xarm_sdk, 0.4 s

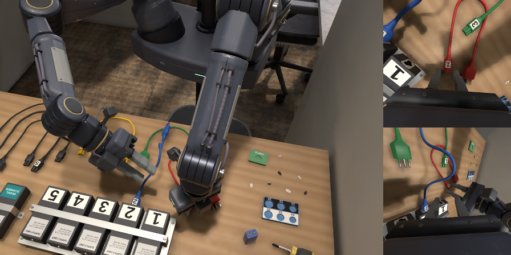R 579 92 107, -10 72 -69, -31 63 71, 37. L 574 218 22, -5 -7 -100, -82 57 0, 31. Camera 865 348 739, -57 -26 -78, -42 91 0
right.set_servo_cartesian([579.0, 92.5, 107.0, 134.1, 9.3, -163.1])
right.set_gripper_position(288)
left.set_servo_cartesian([574.0, 217.6, 22.1, -179.9, -5.0, -125.0])
left.set_gripper_position(236)

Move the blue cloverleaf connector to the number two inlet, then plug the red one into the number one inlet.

right.set_servo_cartesian([579.0, 92.6, 106.9, 134.1, 9.3, -163.1])
left.set_servo_cartesian([573.0, 216.7, 13.6, -180.0, -5.0, -125.0])
